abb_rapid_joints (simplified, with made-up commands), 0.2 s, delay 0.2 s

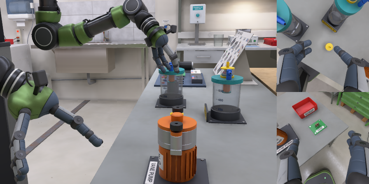R joints 20 -20 112 50 -58 56, 495 -295 129, 69 -24 -68, -33 -94 0, 126, tips 0 -75 146, 12 74 147, -12 74 147. L joints 13 -11 121 27 -68 115, 500 291 184, 33 24 -91, 72 -69 9, 59, tips 0 39 146, 12 -38 147, -12 -38 147. Torso joints 811. Base. Camera 810 -653 351, -41 88 -25, 91 41 -2
T_ROB_R: MoveAbsJ [20.1,-19.9,111.9,50.2,-57.7,56.4], v10, fine, tool0;
T_ROB_R: g_MoveTo 126.1;
T_ROB_R: Set_thumb [0.0,-74.9,145.6];
T_ROB_R: Set_index [11.5,73.6,146.7];
T_ROB_R: Set_middle [-11.5,73.6,146.7];
T_ROB_L: MoveAbsJ [12.9,-10.9,121.4,26.8,-67.8,115.1], v10, fine, tool0;
T_ROB_L: g_MoveTo 59.5;
T_ROB_L: Set_thumb [0.0,38.8,145.7];
T_ROB_L: Set_index [11.5,-37.9,146.5];
T_ROB_L: Set_middle [-11.5,-37.7,146.7];
Set_torso [810.5];
Set_base [0.0,0.0,0.0];

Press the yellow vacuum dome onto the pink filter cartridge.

T_ROB_L: MoveAbsJ [11.0,-15.4,105.5,44.8,-56.0,69.5], v400, fine, tool0;
T_ROB_L: g_MoveTo 60.0;
T_ROB_L: Set_thumb [0.0,39.0,145.8];
T_ROB_L: Set_index [11.5,-38.3,146.5];
T_ROB_L: Set_middle [-11.5,-38.1,146.7];
Set_base [0.0,-0.1,0.0];
